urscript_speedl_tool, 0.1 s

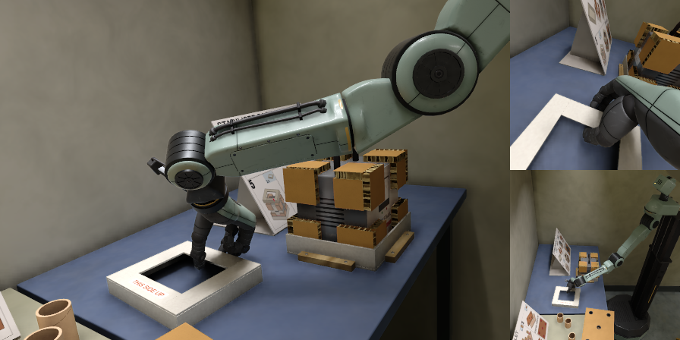R -112 320 717, -34 92 18, 68 10 73, 47, tips 20 23 149, 31 89 150, 8 89 150, -13 48 80. Base. Camera 354, -2 22 98, 99 10 0

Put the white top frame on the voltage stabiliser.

speedl(in_tool([0.000, 0.000, 0.000, 0.00, 0.00, 0.00]), a=5)
rq_move(154)
set_thumb([0.000, 0.000, 0.000])
set_index([0.000, -0.018, 0.004])
set_middle([0.000, -0.018, 0.004])
set_ring([0.000, 0.000, 0.000])
set_base([0.000, 0.000, 0.00])
